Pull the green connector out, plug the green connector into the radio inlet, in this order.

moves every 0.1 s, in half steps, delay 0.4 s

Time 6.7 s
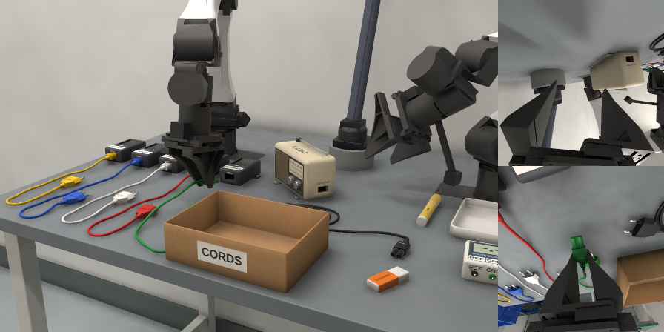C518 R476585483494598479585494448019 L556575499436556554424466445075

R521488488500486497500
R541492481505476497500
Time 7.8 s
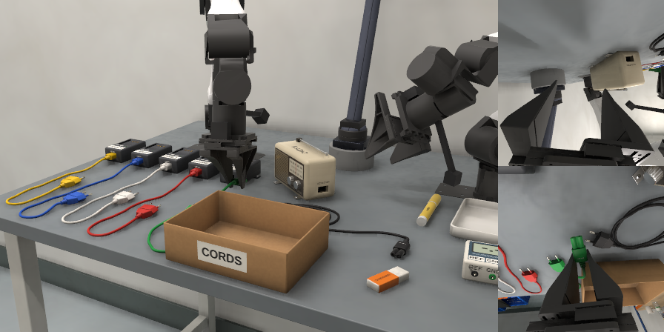C518 R496582474503597478597491477019 L556575499437556554424466445075

R613524508528450505500
R599526523533450509500
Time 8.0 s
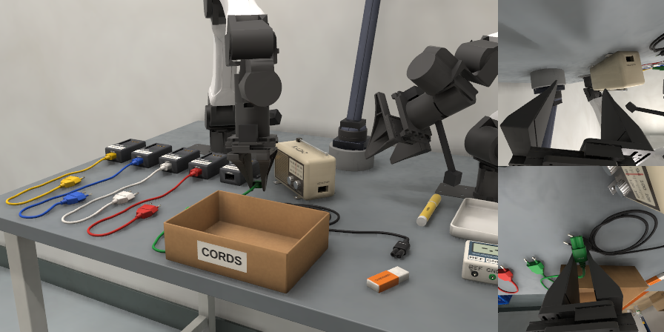C518 R507583471506597479599491489019 L556575499437556554424466445075

R585528538536450509500
R566528549536452509500
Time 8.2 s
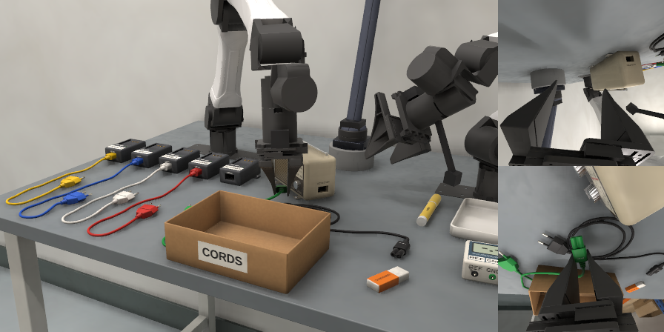C518 R517584468508598481600492502019 L556575499437556554424466445075

R548526554533456509500
R531520551529462507500
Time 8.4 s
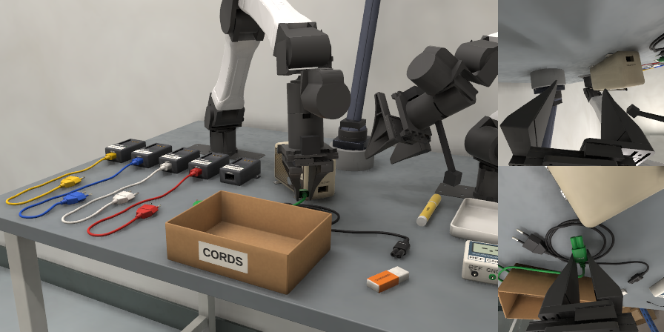C518 R526585467509599486599493512019 L556575499437556554424466445075

R521514544522470504500
R516498533512482499500
